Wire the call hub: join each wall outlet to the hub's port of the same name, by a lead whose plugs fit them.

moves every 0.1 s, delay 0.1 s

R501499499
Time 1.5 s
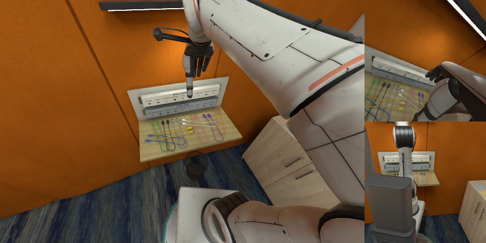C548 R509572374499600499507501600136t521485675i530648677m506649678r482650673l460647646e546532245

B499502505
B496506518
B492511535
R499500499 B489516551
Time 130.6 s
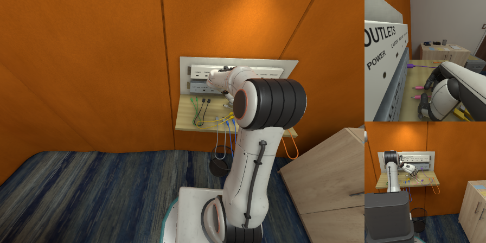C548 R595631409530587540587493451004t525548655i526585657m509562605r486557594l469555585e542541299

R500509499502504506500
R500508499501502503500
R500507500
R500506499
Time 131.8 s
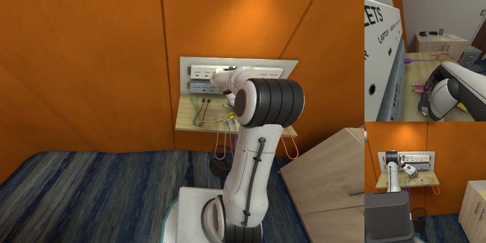C548 R595636410522588542582506444000t527553655i526578657m509562605r486557594l469555585e544542301

Rt499507496i501493496m500499495r500500496l501501496
Rt499509496i501491496r500500496
Rm500500495r500500496l501501496
Rm500500495r500500496l501501496
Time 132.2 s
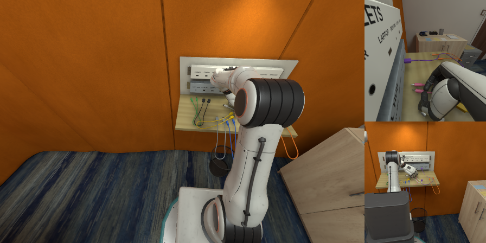C548 R595636410522588542582506444000t526553654i526578656m509561601r486557590l470556581e544542301

Rm500500496r500500496
Rm500500496r500501496l500501497
Rm500500496r500501496l500501497
Rm500500496r499501496l500501497
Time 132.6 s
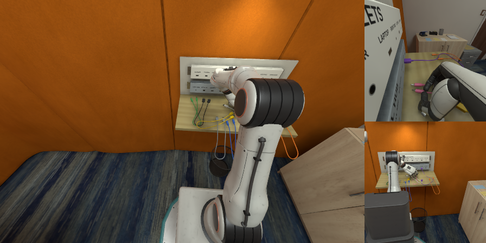C548 R595636410522588542582506444000t526553654i526578657m509562596r486557586l470557577e544542301

Rm500501496r499501496l500501497
hold
R500502498498496500500m500502498r500502498l500501498
R500499497494490500500
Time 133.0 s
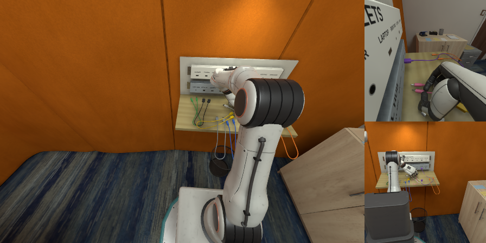C548 R595636410522588542582506444000t526553654i526578657m509563590r486559581l469559573e544542301

R500495495491486500500
R500492493490485500500
R500490489489486500500t500508497i501492496m500500499r499501499
R499489484488487501500t501509496i502491495
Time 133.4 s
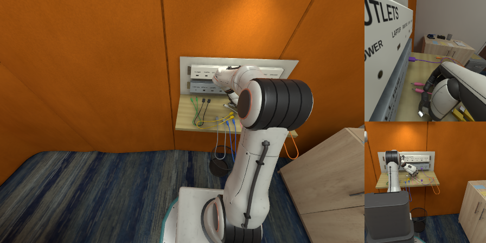C548 R594635408515592536590502456000t525554654i526578657m509564589r486560580l469560572e544540297

R499488481488487501500
R499488480488487501500r500501500
R498490480488488502500
R497492480488489502500
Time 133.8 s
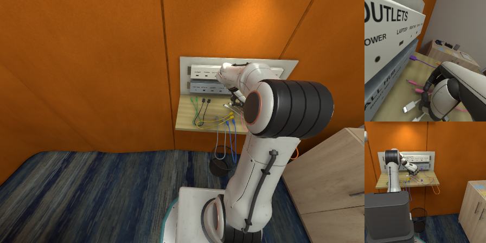C548 R593630399507598519598497479000t525554655i526578657m509564589r485561579l469560572e544537291

R497494474490492501500
R496496465
R494498458498500500500
R494500456
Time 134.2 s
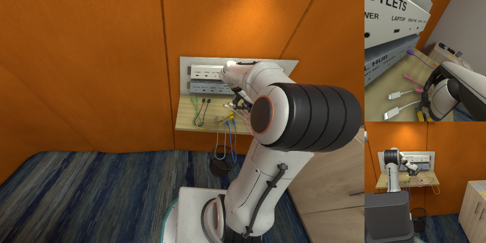C548 R591628387503600506600497491000t525554655i526578657m509564589r486561579l469560572e544534282

R494502456499500500500
R494502457498500500500
R494502457
R494502457
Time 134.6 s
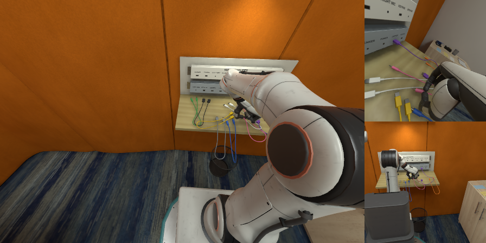C548 R588628369504600506600497491000t525554655i526578657m509564589r486561579l469560572e542531265

R496503468498501501500
R498504489
R500506508
R502506520499500500500t500508496i501492495
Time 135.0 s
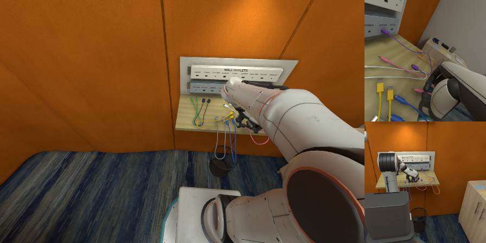C548 R586630356503600504600497491000t525554655i526578657m509564589r486561579l469560572e541531254

R503506524t500505498i501494497
R503505524i501495498
R502503518500500500500t500506497i501494497
R501501508t501507497
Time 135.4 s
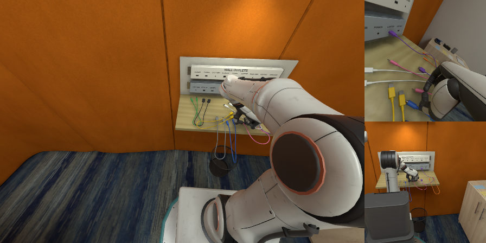C548 R587633365503600503600497491000t524554655i526577657m509564588r486561579l469560572e542531265

Rt501507497i501494497
Rt501503498i501497498
Rm500500501l500500501
R500501499501498501500i500498499
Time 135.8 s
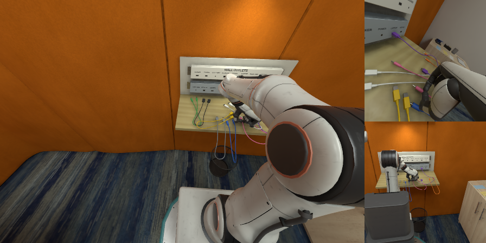C548 R588633367503600503600497491000t524555654i526576656m509564588r486561579l469560572e542531267

R501503500501494502500t500503499r500500501
R502505501500491503500i500497499m500500501l501499501
R501506501500491504500t500504499
R501504501500493503500t500502499i500498499
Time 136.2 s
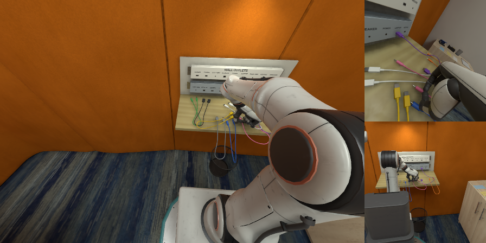C548 R588634368500600503600500499000t524555654i526576656m509564589r486561580l468559573e542531265

Rt501500500i500500499m500500499r500500499l500501499
Rt500499500i500501500
Rt500498500i500502500
Rt500497500i499503500
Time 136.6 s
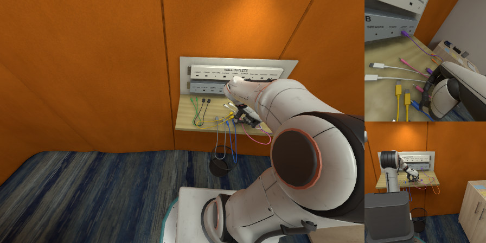C548 R588635368497600503600503505000t524555654i526576656m509564589r486561580l468560572e542531264

Rt500496500i499503500
Rt500493500i499506500m500499506r500500504l500500503
Rt500493500m500499508r500499506l501497507
Rt500494500i499504500m500500508r500499504l502495506
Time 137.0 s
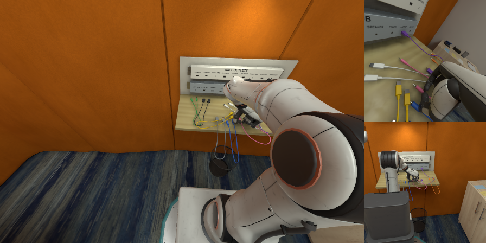C548 R588635368497600503600503505000t524550654i526581656m509563590r486561581l468560573e542531264

Ri500502501m500500504r500497508l501498506
Rm500500503r500498506l500501504
Rt501499501m499500503r499501504l500501504
R500497499t501500501m499500503r500500503
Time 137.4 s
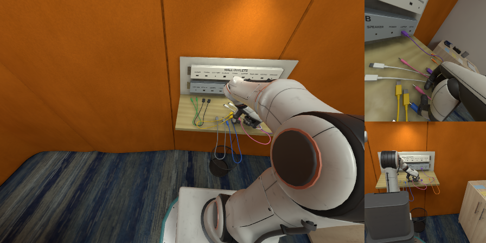C548 R588635368497600503600503505008t524545654i525585657m509563598r486558589l469556581e542531264

R500491499t501501501m500500503
R500490499t500502500m500500503l501499501
Rt500504500m500500503r500499501
R501498500t499503500m500500503
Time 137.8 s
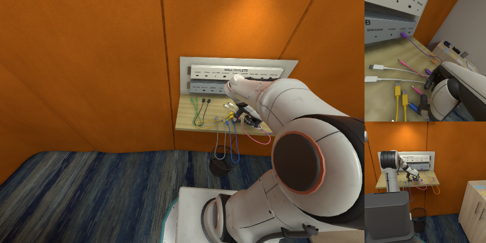C548 R588633368497600503600503505008t525545655i526585657m509562602r486558593l469556584e542531263

hold
hold
R500500499m500500501
hold
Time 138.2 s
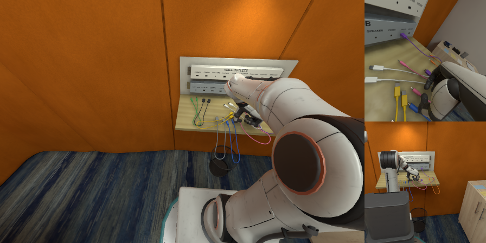C548 R588632368497600503600503505004t524548655i526585657m509562605r486557594l470556584e542531263

R500500500
hold
hold
hold
